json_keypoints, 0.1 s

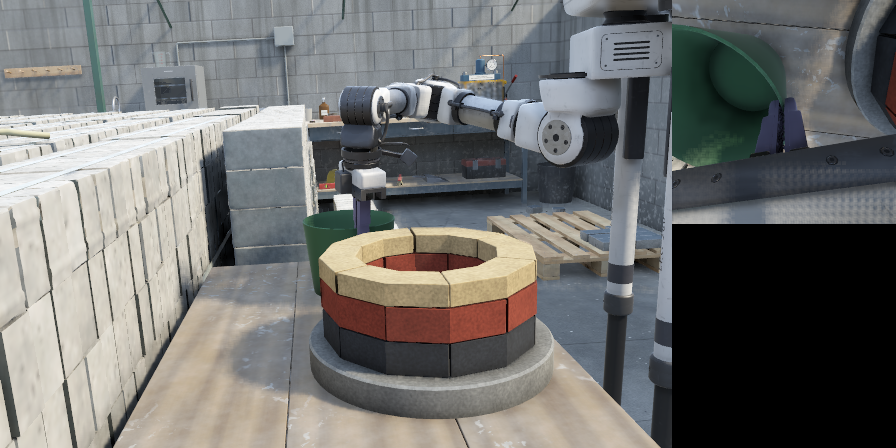R 618 82 134, 5 -10 -99, -49 86 -11, 4. Base. Camera 455 1151 389, 19 -96 -22, -98 -18 -5
{"arm": {"points": [612.0, 93.6, 253.6, 624.3, 71.9, 135.6, 612.6, 92.5, 133.0]}, "base": [0.0, 0.0, 0.000]}

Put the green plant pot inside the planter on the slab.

{"arm": {"points": [611.7, 93.6, 267.6, 623.3, 73.6, 149.4, 613.5, 90.9, 147.2]}}
